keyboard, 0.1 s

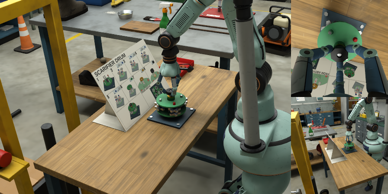R 58 843 1481, 0 100 0, -70 0 -72, 36, tips 0 -26 145, 22 12 145, -22 14 146. Base. Camera 975, -3 50 86, 100 7 0

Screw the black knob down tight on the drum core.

> e13 x15
